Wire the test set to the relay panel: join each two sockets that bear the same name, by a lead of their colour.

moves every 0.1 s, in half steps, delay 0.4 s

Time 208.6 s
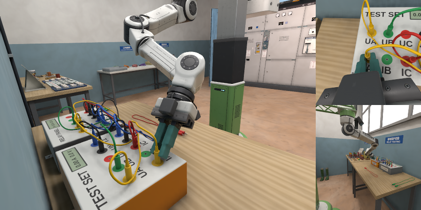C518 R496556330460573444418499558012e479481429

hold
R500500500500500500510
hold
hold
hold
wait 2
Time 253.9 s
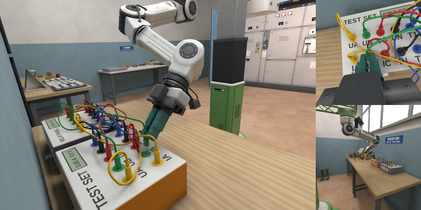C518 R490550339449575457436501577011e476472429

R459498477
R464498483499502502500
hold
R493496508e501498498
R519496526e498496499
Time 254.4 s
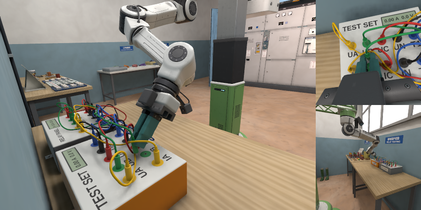C518 R483552334450575457435501576011e476472429

R535496534e498498499
R539498529e497498503
R529498519
hold
hold
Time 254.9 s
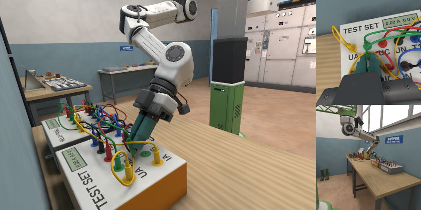C518 R483551334450575456435500576011e476472429

hold
hold
R502496501494500506500
R504492501489500513500
R504490499488500517500
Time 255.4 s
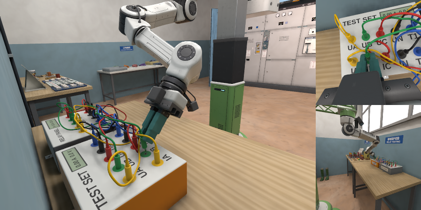C518 R488551338449574457436500577011e476472429

R503490499488500515500
R503494499490500509500
hold
hold
hold
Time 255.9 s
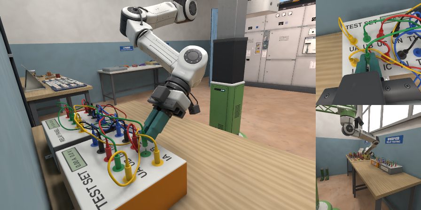C518 R489550338443566452436500577011e477473429

R501502509
R504504514e497498501
R504510512e500498500
R501512503e503502499
R493508485
R483502469
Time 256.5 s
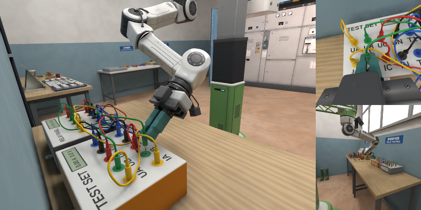C518 R489549339441563450436501577011e477475429

R480500461
R480500461
R480498461
R480498465e518498485
R486498478500500500500
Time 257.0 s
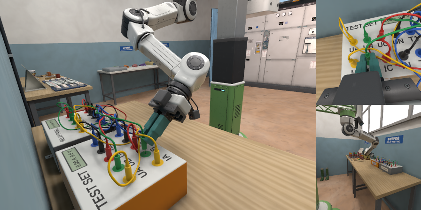C518 R488552337441563450436501577011e478475428

R499498497
R513496528
R525496549
R527498550e478494515
R520498539
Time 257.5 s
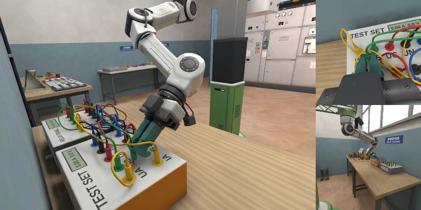C518 R483552328441564450436501577011e483476425

R512498521
hold
hold
hold
hold
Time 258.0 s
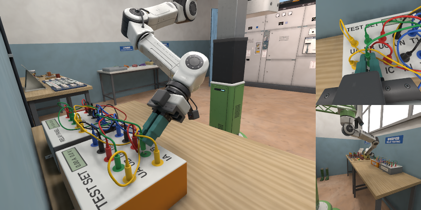C518 R488551338441563450436501577011e478475428

R500500500499500504500
R500502500496500505500
R500504500496500505500
R500508500
R500510500
R500510500
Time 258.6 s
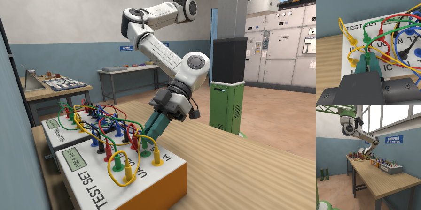C518 R489551338440562450436500577011e478475428

hold
hold
hold
R500512500
R502522501
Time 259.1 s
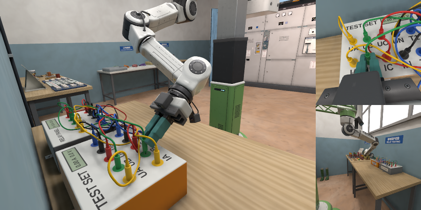C518 R489553338439561449436500577011e479477428

R501530503
R503534503e507538511
R503532503e504536512
R501522503
R501514503
R501504503
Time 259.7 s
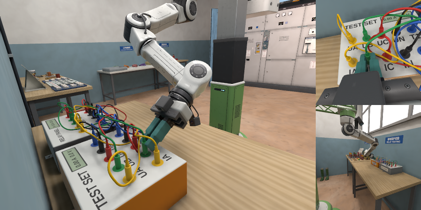C518 R489555338438559448436500577011e480479428

R500500500
hold
R500498500
hold
hold
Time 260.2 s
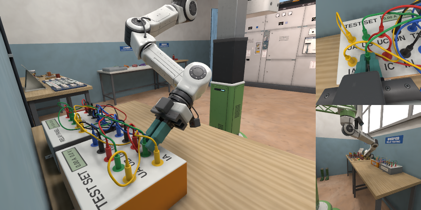C518 R489556338439560449436500577011e480483429

hold
hold
hold
R499498502
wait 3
R499498502500500500511
hold
hold
R500500500
hold
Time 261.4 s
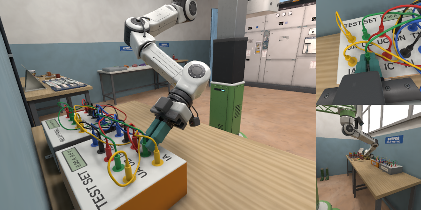C518 R489556338439561449436500577011e479482430

hold
hold
hold
hold
hold
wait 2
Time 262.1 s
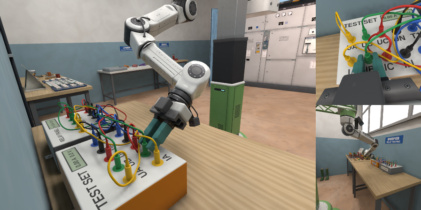C518 R489556338439561449436500577022e479482430

R515480512500500500538
R526458522e487476502
R524428521e481460500
R516406514e477446500
R516394514e475444504
R524398521e483446500
R546434538e494470498
R565472555e507494492
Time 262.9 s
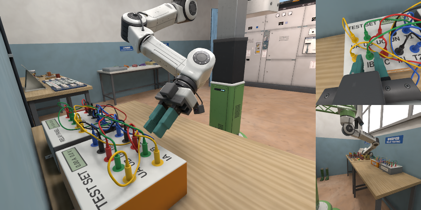C518 R493545342439561449436500577032e477478430

R574500560e517512487
R567508556e519520488
R554506545e519522490
R539498533e513514492
R521496518e508504494
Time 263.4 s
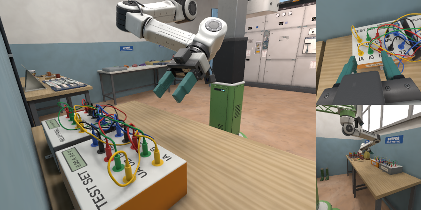C518 R504528352440561449435501576060e473468430

hold
hold
R500500500
hold
hold
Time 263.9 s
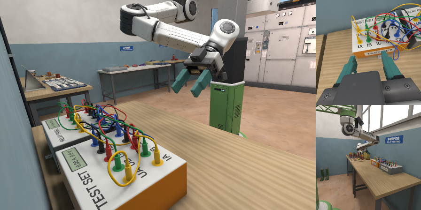C518 R515528360439561449436500577060e477471428

hold
hold
hold
hold
hold
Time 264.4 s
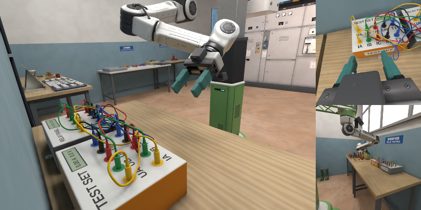C518 R515528360439561449436500577060e477471428

hold
hold
hold
hold
hold
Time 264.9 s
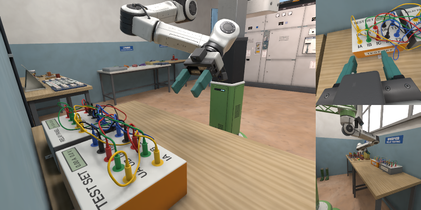C518 R515528360439561449436500577060e477471428

done
